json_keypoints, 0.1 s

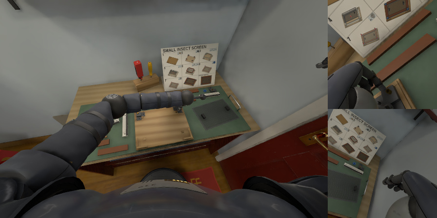R 338 -445 1279, 0 0 -100, 100 0 0, 96, tips 15 -12 123, 21 106 124, 4 106 125, -13 107 122, -28 104 102. L 553 -94 866, -5 4 -100, -98 -18 4, 14, tips 15 -26 124, 16 -66 125, 7 -45 63, -10 -42 56, -22 -41 51. Base. Head 0 55. Camera 121 0 1456, 57 0 -82, 0 -100 0
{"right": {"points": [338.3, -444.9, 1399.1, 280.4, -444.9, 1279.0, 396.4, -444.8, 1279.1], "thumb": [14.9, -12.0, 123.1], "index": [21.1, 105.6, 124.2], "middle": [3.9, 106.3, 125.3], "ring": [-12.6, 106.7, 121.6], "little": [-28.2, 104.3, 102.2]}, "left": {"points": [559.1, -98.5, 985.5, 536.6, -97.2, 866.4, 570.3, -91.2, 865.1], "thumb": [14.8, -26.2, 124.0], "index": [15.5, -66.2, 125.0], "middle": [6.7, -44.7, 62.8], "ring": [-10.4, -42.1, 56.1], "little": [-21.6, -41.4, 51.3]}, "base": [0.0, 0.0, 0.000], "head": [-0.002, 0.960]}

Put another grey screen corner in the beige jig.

{"right": {"points": [339.0, -444.9, 1398.8, 281.1, -444.9, 1278.8, 397.1, -444.8, 1278.8]}, "left": {"points": [551.1, -93.2, 983.0, 541.8, -94.8, 863.0, 561.7, -91.3, 863.1], "thumb": [16.2, -38.4, 121.1], "index": [16.6, -56.4, 122.5], "middle": [6.8, -44.8, 62.8], "ring": [-10.1, -42.0, 56.4], "little": [-21.2, -41.4, 51.3]}}
